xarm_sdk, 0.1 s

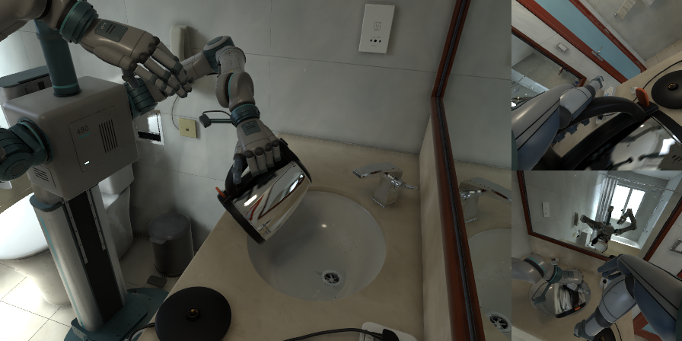R 474 -89 464, 5 45 -89, 98 17 14, 93, tips 15 -10 122, 21 103 119, 4 105 123, -13 105 119, -28 101 98. L 615 25 235, 36 -8 -93, -65 70 -31, 0, tips 65 -95 79, 21 -31 65, 5 -27 58, -11 -25 52, -26 -28 55. Camera 944 -549 683, -43 73 -53, 86 51 0
right.set_servo_cartesian([474.4, -88.5, 464.4, 170.9, -25.7, 103.6])
right.set_gripper_position(850)
right.move_thumb(14.8, -9.7, 122.0)
right.move_index(21.3, 103.4, 119.1)
right.move_middle(3.9, 105.1, 122.9)
right.move_ring(-12.6, 105.4, 119.5)
right.move_little(-28.4, 101.5, 98.4)
left.set_servo_cartesian([615.3, 25.1, 234.8, -161.8, 11.5, -133.5])
left.set_gripper_position(0)
left.move_thumb(64.6, -95.4, 79.3)
left.move_index(21.4, -31.0, 65.1)
left.move_middle(4.8, -27.4, 57.7)
left.move_ring(-11.0, -25.0, 51.8)
left.move_little(-25.8, -28.2, 54.5)

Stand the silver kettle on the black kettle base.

right.set_servo_cartesian([473.5, -88.6, 464.9, 170.8, -25.7, 103.6])
left.set_servo_cartesian([607.1, 7.2, 235.2, -163.1, 19.8, -135.8])
left.move_thumb(64.4, -95.2, 79.6)
left.move_index(22.3, -32.6, 58.6)
left.move_middle(4.8, -30.4, 53.8)
left.move_ring(-10.9, -27.1, 47.2)
left.move_little(-26.3, -28.6, 51.8)
